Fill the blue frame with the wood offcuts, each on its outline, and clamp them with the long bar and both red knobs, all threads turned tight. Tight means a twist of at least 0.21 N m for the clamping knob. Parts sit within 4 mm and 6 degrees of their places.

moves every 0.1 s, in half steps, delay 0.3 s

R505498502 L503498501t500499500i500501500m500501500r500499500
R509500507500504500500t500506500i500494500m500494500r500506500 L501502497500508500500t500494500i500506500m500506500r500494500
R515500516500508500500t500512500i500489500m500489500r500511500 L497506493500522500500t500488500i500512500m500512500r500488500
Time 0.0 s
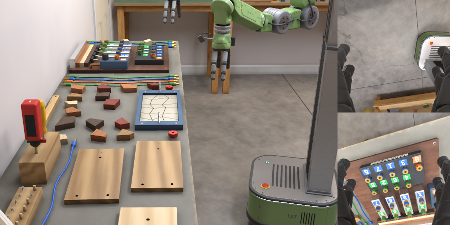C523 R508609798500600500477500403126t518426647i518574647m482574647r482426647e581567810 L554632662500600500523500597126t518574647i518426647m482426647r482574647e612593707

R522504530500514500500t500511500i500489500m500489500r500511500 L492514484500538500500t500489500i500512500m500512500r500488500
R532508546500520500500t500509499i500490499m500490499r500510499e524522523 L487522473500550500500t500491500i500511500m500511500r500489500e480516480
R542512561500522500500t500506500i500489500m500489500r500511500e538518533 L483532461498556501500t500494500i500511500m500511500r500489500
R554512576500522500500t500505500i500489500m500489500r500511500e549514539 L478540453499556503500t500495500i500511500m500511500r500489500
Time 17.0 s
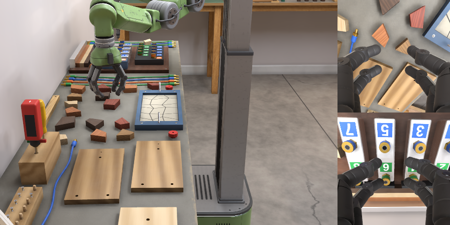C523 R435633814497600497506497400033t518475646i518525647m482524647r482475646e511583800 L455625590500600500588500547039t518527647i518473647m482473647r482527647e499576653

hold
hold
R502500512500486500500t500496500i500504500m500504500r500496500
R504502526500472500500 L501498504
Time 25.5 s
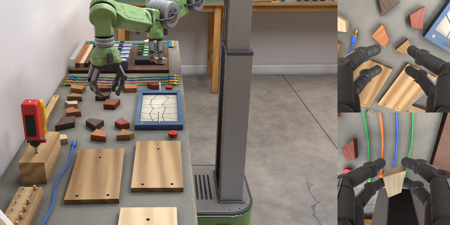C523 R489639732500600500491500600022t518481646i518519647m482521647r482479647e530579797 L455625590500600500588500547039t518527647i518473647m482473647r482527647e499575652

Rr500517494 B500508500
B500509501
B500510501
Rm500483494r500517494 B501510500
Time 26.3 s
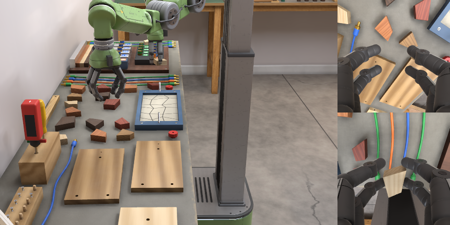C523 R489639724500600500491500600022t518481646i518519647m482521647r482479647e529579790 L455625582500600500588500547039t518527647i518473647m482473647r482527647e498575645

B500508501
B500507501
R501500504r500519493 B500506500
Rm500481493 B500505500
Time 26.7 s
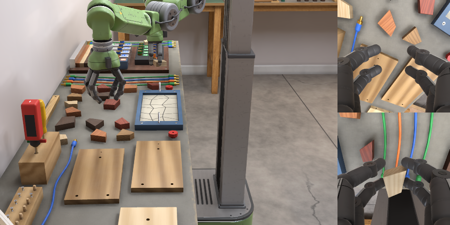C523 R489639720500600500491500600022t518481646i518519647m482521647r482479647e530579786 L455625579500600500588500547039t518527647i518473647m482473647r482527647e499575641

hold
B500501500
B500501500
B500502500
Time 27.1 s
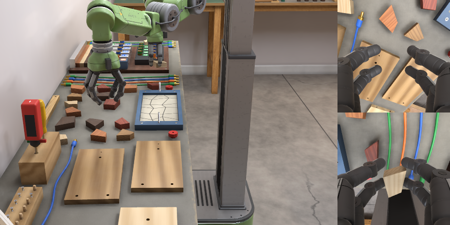C523 R489640718500600500491500600022t518481646i518519647m482521647r482479647e530579784 L455625576500600500588500548039t518527647i518473647m482473647r482527647e499575639

Rm500480493r500520493 B500504500
B500505500
B500507500
Rr500520492 B500508500
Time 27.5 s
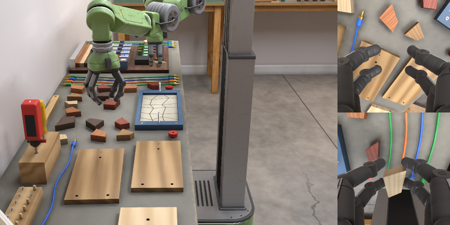C523 R489639717500600500491500600022t518481646i518519647m482521647r482479647e530579783 L455625576500600500588500548039t518527647i518473647m482473647r482527647e499575638

B500509500
Rm500479492 B501510500
B501510500
Rr500521492 B500510501
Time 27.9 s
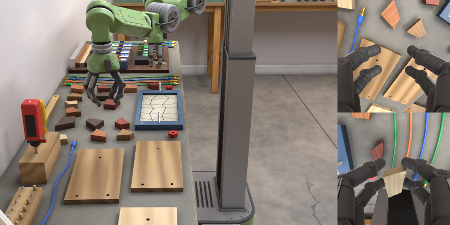C523 R489640713500600500491500600022t518481646i518519647m482521647r482480647e529579779 L455625572500600500588500548039t518527647i518473647m482473647r482527647e499575635

B500510501
Rm500478492 B500510500
B500509500
B500508500
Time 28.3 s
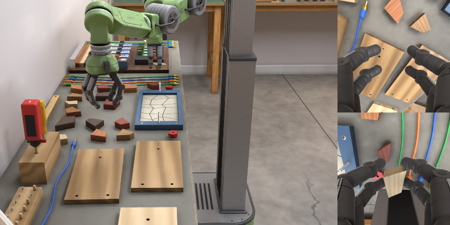C523 R489640709500600500490500600022t518481646i518519647m482521647r482480647e529579775 L455625568500600500588500548039t518527647i518473647m482473647r482527647e499575630

B500507500
B500506500
Rm500477491 B500504500
B500503500
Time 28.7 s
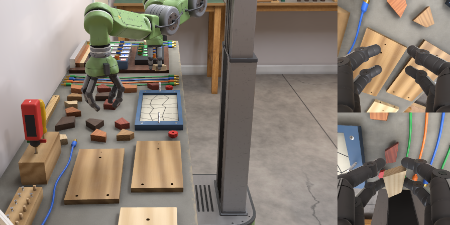C523 R489640706500600500491500600022t518481646i518519647m482521647r482480647e529579771 L456625564500600500588500548039t518527647i518473647m482473647r482527647e499575627

Rr500522491
hold
B500502500
B500504501
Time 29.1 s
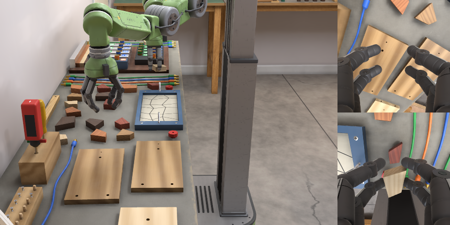C523 R489640704500600500491500600022t518481646i518519647m482521647r482480647e529579770 L456625562500600500588500548039t518527647i518473647m482473647r482527647e499575625

B500506501
Rm500476490 B500507500
Rr500523491 B500508500
B501509500
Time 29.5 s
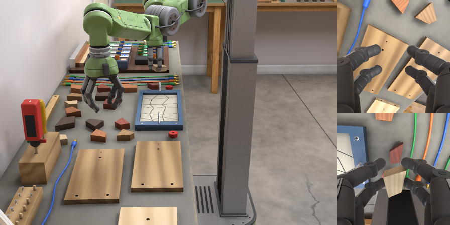C523 R489640703500600500490500600022t518481646i518519647m482521647r482480647e529579768 L456625561500600500588500548039t518527647i518473647m482473647r482527647e499575624

B501510500
B500510500
Rm500475490 B500510501
B500510501
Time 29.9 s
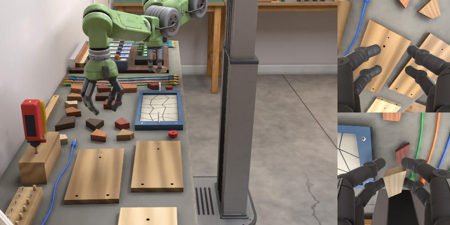C523 R489640699500600500490500600022t518481646i518519647m482521647r482480647e529579764 L456625557500600500588500548039t518527647i518473647m482473647r482527647e499575620

B500510500
B500509500
Rr500524491 B500508500
B500506500
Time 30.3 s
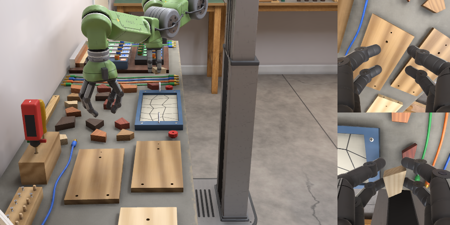C523 R489640694500600500490500600022t518481646i518519647m482521647r482480647e529579760 L456625553500600500588500548039t518527647i518473647m482473647r482527647e499575615

B500505500
Rr500524490 B500504500
Rm500474489
B500501500
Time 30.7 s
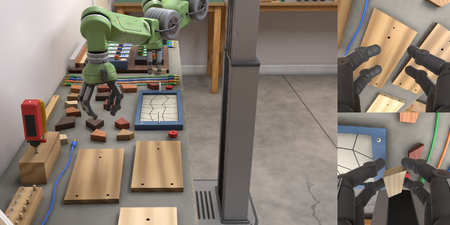C523 R489640691500600500490500600022t518481646i518519647m482520647r482479647e529579757 L456625550500600500588500548039t518527647i518473647m482473647r482527647e499575613

Rr500525490 B500501500
B500503500
B500504500
B500506501
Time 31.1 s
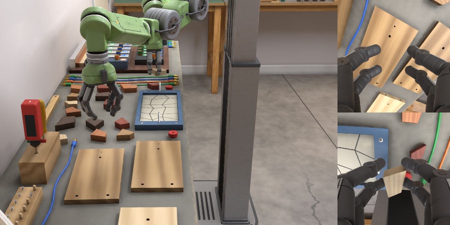C523 R489640691500600500490500600022t518481646i518519647m482520647r482479647e529579756 L456625549500600500588500548039t518527647i518473647m482473647r482527647e499575612

B500507501
B501509500
Rr500526489 B501509500
Rm500473489 B500510500
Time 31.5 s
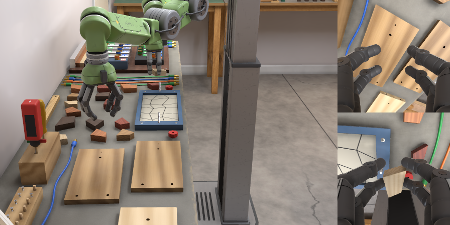C523 R489640688500600500490500600022t518481646i518519647m482520647r482479647e529579754 L456625546500600500588500548039t518527647i518473647m482473647r482527647e499575609

B500510500
B500510500
B500510501
B500510501
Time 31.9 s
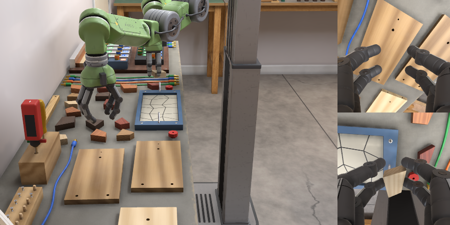C523 R489640684500600500490500600022t518481646i518519647m482520647r482479647e529579750 L456625543500600500588500548039t518527647i518473647m482473647r482527647e499575605

Rm500473488 B500509500
B500508500
Rr500527488 B500506500
B500505500
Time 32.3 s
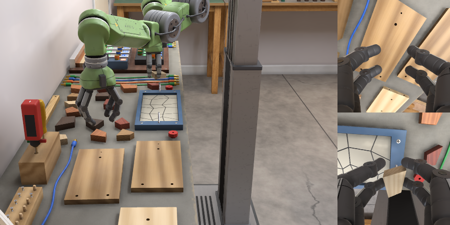C523 R489640679500600500490500599022t518481646i518519647m482520647r482479647e529579746 L456625538500600500588500548039t518527647i518473647m482473647r482527647e499575601

B500504500
hold
hold
B500501500
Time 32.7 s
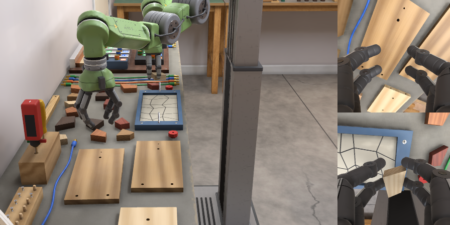C523 R489640677500600500490500599022t518481646i518519647m482520647r482480647e529579743 L456625536500600500588500548039t518527647i518473647m482473647r482527647e499575599

Rm500472488 B500503500
Rr500528488 B500505500
B500506500
B501507500
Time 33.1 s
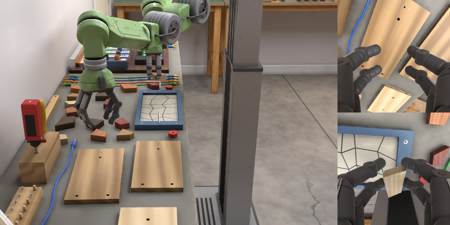C523 R489640677500600500490500599022t518481646i518519647m482520647r482480647e529579743 L456625535500600500588500548039t518527647i518473647m482473647r482527647e499575598

B501508501
B500510501
Rm500472487 B500510500
Rr500528487 B500510500
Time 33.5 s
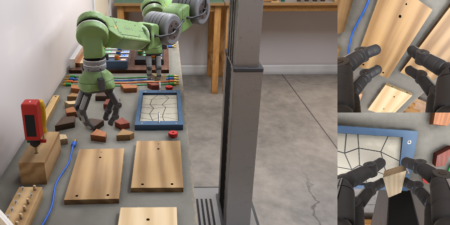C523 R489640674500600500490500599022t518481646i518519647m482520647r482480647e529579739 L456625532500600500588500548039t518527647i518473647m482473647r482527647e499575595

B500510500
B500510500
Rr500529487 B500509500
Rm500471487 B500509501
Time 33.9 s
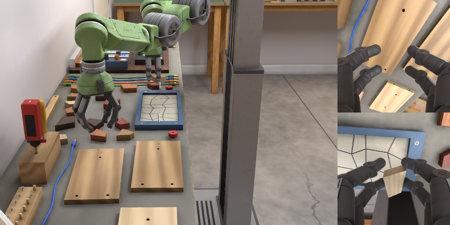C523 R489640670500600500490500599022t518481646i518519647m482520647r482480647e529579735 L457625528500600500588500548039t518527647i518473647m482473647r482527647e499575590

B500508501
B500507500
B500505500
B500503500
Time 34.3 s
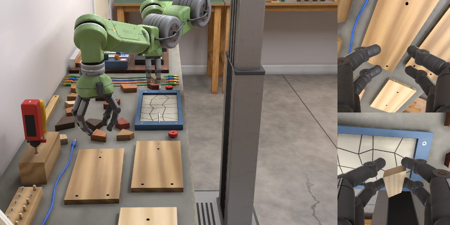C523 R489640665500600500490500599022t518481646i518519647m482520647r482480647e529579731 L457625524500600500587500548039t518527647i518473647m482473647r482527647e499575586

hold
B500501500
B500502500
B501503500
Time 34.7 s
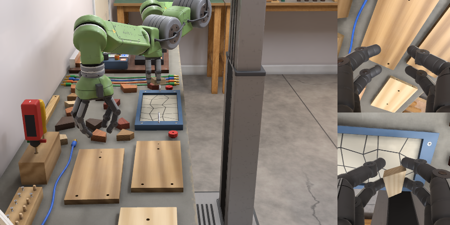C523 R489640663500600500490500599022t518481646i518519647m482520647r482480647e529579730 L457625521500600500587500549039t518527647i518473647m482473647r482527647e500575585

B501505500
Rr500530486 B500506500
B500507500
Rm500470486 B500508500
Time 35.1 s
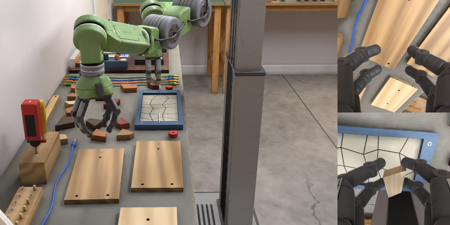C523 R489639663500600500490500599022t518481646i518519647m482520647r482480647e528579728 L457625521500600500587500548039t518527647i518473647m482473647r482527647e499575583

B500510500
B500510501
B500510501
B500510500
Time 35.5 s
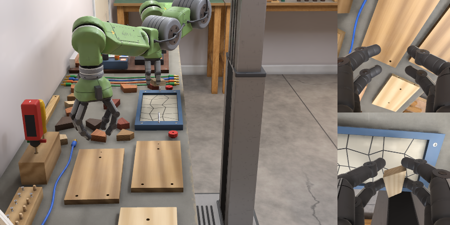C523 R489640659500600500490500599022t518481646i518519647m482520647r482480647e529579725 L457625517500600500587500549039t518527647i518473647m482473647r482527647e499575580

B500510500
Rr500531486 B500510500
B500509500
B501508500
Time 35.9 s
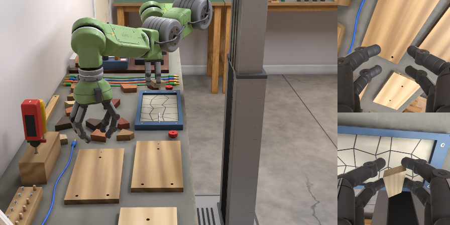C523 R489640654500600500489500599022t518481646i518519647m482520647r482480647e529579720 L457625512500600500587500549039t518527647i518473647m482473647r482527647e500575576

B501506501
B500505501
B500504500
Rm500469486
